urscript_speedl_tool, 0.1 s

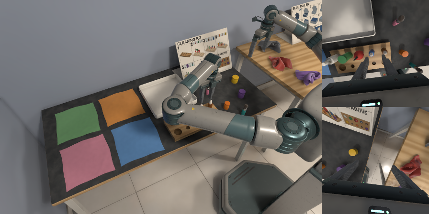R 619 812 1202, 0 100 0, 83 0 56, 128. L 230 873 836, 0 100 0, 90 0 43, 50. Base. Camera 1810, -3 75 66, 100 4 0

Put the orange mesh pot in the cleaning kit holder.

speedl(in_tool([0.000, 0.000, 0.000, 0.00, 0.00, 0.00]), a=5) # right
rq_move(0) # right
speedl(in_tool([-0.030, 0.166, 0.003, 0.00, 0.00, 0.00]), a=5) # left
rq_move(148) # left
set_base([0.000, 0.000, 0.00])
